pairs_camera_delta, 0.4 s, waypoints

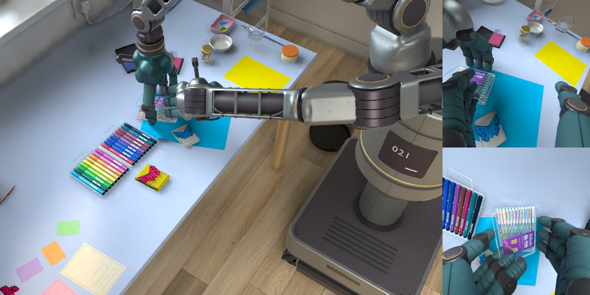R -219 -152 1669, -2 66 75, 17 -74 65, 112, tips 0 -72 232, 37 69 234, 0 68 235, -37 68 235. L -65 -169 1622, -2 -13 99, 99 -14 0, 202, tips 0 119 232, 37 -117 235, 0 -117 235, -37 -118 234. Camera 2005, 1 -61 -79

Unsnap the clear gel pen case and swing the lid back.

R: position x=+1 y=-7 z=+1 rotation rx=+2.4 ry=+0.4 rz=-0.3 grip=-20 thumb thumb_x=+0 thumb_y=+11 thumb_z=+0 index index_x=+0 index_y=-11 index_z=+0 middle middle_x=+0 middle_y=-11 middle_z=+0 ring ring_x=+0 ring_y=-1 ring_z=+0 | L: position x=+0 y=+0 z=+0 rotation rx=+0.0 ry=+0.1 rz=+0.1 thumb thumb_x=+0 thumb_y=+0 thumb_z=+0 index index_x=+0 index_y=+0 index_z=+0 middle middle_x=+0 middle_y=+0 middle_z=+0 ring ring_x=+0 ring_y=+0 ring_z=+0
